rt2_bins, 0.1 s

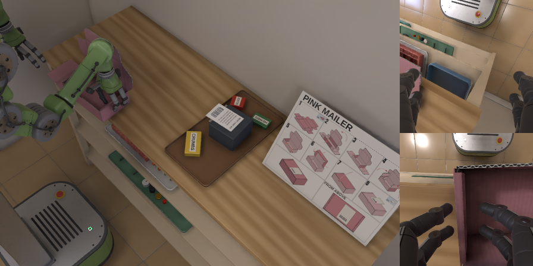R 429 -111 913, 0 0 -100, -5 100 0, 36, tips 18 -26 147, 18 26 147, -18 26 146, -18 -27 146. L 326 334 888, 10 -33 -94, -26 90 -34, 126, tips 18 74 147, 18 -74 147, -18 -74 147, -18 74 147. Base. Camera -73 -1092 2110, 42 43 -80, 71 -70 0

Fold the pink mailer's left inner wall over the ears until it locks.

0 128 131 142 128 128 128 188 128 127 128 128 128 128 128 128 128 128 128 128 128 128 128 128 128 128 0 128 128 128 128 128 128 128 128 128 128 128 128 128 128 128
